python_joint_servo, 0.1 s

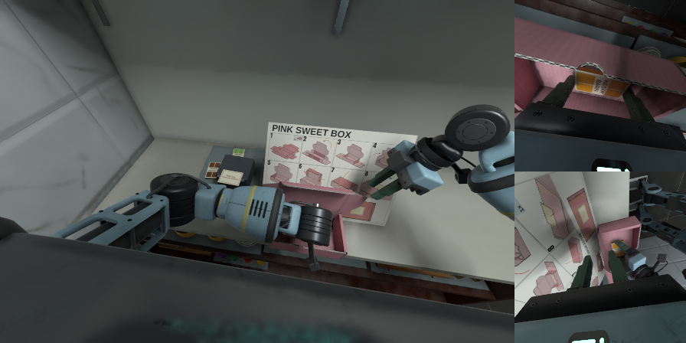R joints 66 52 -42 110 88 -98 -40, 436 -249 1039, 0 34 -94, -100 1 0, 30. L joints 73 1 -93 97 38 -93 97, 378 -81 865, 38 0 -93, 0 100 0, 88. Torso joints 497. Base. Head 9 49. Camera 119 12 1418, 65 10 -75, 15 -99 0
right.servo_j([1.147, 0.909, -0.735, 1.915, 1.531, -1.709, -0.705])
right.gripper.move(0.030)
left.servo_j([1.276, 0.015, -1.631, 1.689, 0.669, -1.616, 1.685])
left.gripper.move(0.088)
torso.move(0.497)
base.move(0.000, 0.000, 0.000)
head.move(0.151, 0.850)

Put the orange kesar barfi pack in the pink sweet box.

right.servo_j([1.147, 0.909, -0.736, 1.913, 1.531, -1.709, -0.706])
left.servo_j([1.268, 0.016, -1.642, 1.679, 0.661, -1.601, 1.687])
left.gripper.move(0.085)
